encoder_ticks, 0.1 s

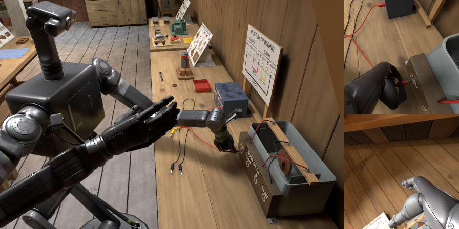R joints 51 83 -37 133 -34 -10 -160, 403 -179 522, 25 96 9, 86 -26 43, 96, tips 15 -12 123, 21 106 124, 4 106 125, -13 107 122, -28 104 102. L joints 43 13 -23 71 5 -96 140, 615 245 48, 57 -26 -78, 32 -81 50, 2, tips 16 -34 106, 18 -57 109, 7 -46 62, -10 -44 55, -22 -42 51. Torso joints 357. Base. Camera 596 -674 840, -23 80 -55, 97 26 -3
2629,2994,1623,3565,1663,1929,227,96,15,-12,123,21,106,124,4,106,125,-13,107,122,-28,104,102,2535,2193,1782,2861,2110,950,3639,2,16,-34,106,18,-57,109,7,-46,62,-10,-44,55,-22,-42,51,357,0,0,2048

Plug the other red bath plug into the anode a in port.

2630,2993,1621,3564,1664,1930,225,96,15,-12,123,21,106,124,4,106,125,-13,107,122,-28,104,102,2552,2186,1782,2831,2107,960,3639,0,18,-45,101,20,-44,101,7,-46,62,-10,-43,56,-22,-42,51,357,0,0,2048
